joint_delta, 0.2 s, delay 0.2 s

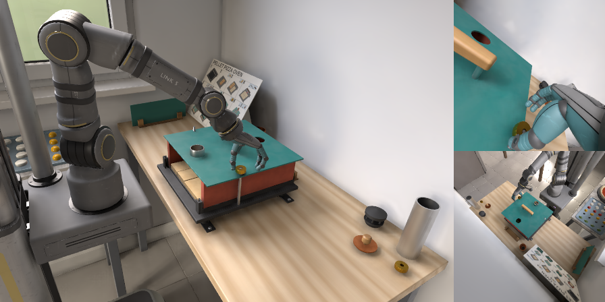R joints -50 -11 -73 127 -21 20 12, 427 -159 163, 0 0 -100, 94 -35 0, 54, tips 12 2 104, 18 68 105, 3 69 105. Torso joints 515. Base. Camera 7 -748 601, 45 75 -48, 87 -50 4

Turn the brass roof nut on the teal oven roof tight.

R280524278457557498455483t503508500i500500500m500500500 B500500500
